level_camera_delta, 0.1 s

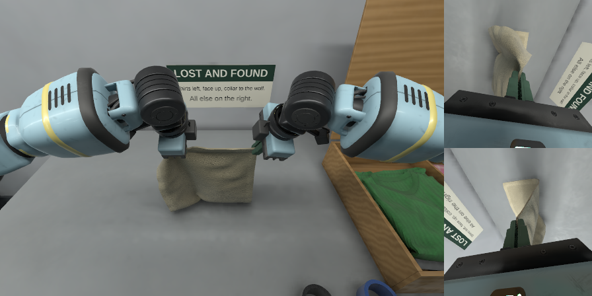R 88 333 393, -25 86 45, 1 46 -89, 3. L -100 332 396, -1 89 46, -2 -46 89, 3. Base. Head 0 40. Camera 604, 0 64 77, 100 0 0

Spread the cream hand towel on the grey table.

R500500500500500500502 L500500500500500500502 B500500500 E500501
